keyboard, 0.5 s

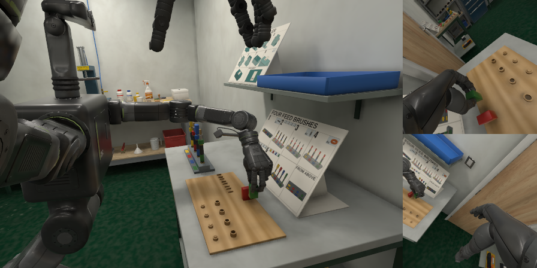R 9 -35 286, 0 100 0, 98 0 21, 96, tips 15 -12 123, 21 106 124, 4 106 125, -13 107 122, -28 104 102. L 146 378 647, 0 100 0, -23 0 97, 12, tips 14 -33 124, 25 -59 125, 6 -61 125, -9 -40 60, -21 -40 54. Base. Camera 462, -2 28 96, 100 7 0

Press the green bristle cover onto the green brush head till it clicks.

R> w1 L> a28 r47 w58 q16 x12 ring -1 -1 -1 little -1 -1 -2
